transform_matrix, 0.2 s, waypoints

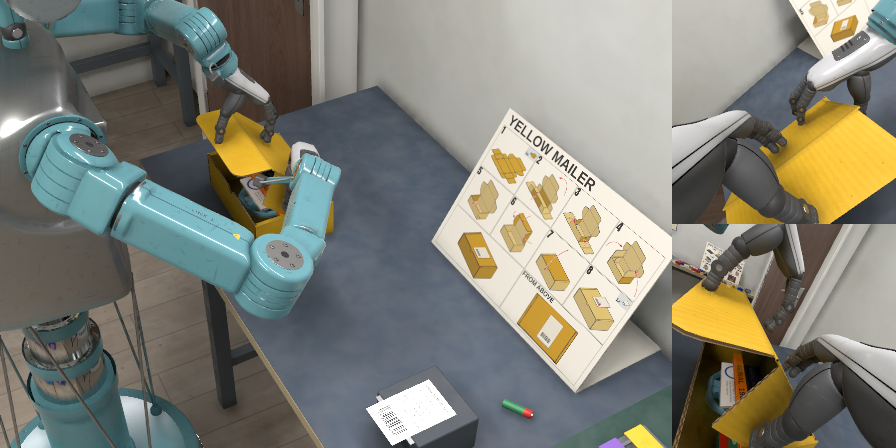R 472 -56 123, -7 42 -91, 58 75 30, 81, tips 15 -2 125, 22 94 126, 4 95 126. L 420 35 191, -27 -9 -96, -96 2 27, 82, tips 15 1 124, 21 -95 125, 5 -95 125. Base. Camera -108 -1278 1214, 36 66 -66, 87 -48 0
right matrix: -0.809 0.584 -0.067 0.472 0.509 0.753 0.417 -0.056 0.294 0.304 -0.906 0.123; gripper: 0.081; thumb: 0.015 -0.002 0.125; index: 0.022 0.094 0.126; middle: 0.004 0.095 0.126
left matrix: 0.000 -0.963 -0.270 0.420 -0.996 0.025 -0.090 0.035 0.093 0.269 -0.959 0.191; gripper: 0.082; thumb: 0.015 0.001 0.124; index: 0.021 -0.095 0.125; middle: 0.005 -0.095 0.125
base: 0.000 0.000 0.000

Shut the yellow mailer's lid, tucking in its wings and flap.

right matrix: -0.809 0.583 -0.069 0.486 0.509 0.755 0.413 -0.068 0.293 0.299 -0.908 0.124; gripper: 0.077; thumb: 0.015 0.000 0.124; index: 0.022 0.090 0.126
left matrix: -0.013 -0.990 -0.137 0.415 -0.995 0.026 -0.095 0.035 0.098 0.135 -0.986 0.167; middle: 0.004 -0.095 0.125
